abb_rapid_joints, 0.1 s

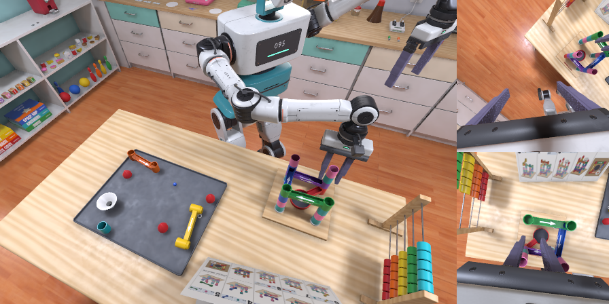R joints 89 10 -78 59 -105 101 98, 597 -100 237, 9 -11 -99, -79 -61 0, 40. L joints 137 32 -122 74 -52 99 -147, 496 245 439, 0 0 -100, 0 -100 0, 128. Torso joints 342. Base. Camera 796 -585 899, -54 30 -78, 50 87 -2
T_ROB_R: MoveAbsJ [89.1,10.3,-78.0,58.6,-105.5,100.7,98.3], vmax, fine, tool0;
T_ROB_R: g_MoveTo 40.2;
T_ROB_L: MoveAbsJ [137.4,32.4,-121.6,73.6,-52.4,99.0,-146.8], vmax, fine, tool0;
T_ROB_L: g_MoveTo 128.0;
Set_torso [341.6];
Set_base [0.0,0.0,0.0];

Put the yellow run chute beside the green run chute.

T_ROB_R: MoveAbsJ [89.1,10.1,-78.0,58.5,-105.5,100.8,98.3], vmax, fine, tool0;
T_ROB_R: g_MoveTo 53.7;
Set_base [0.1,-0.1,0.0];
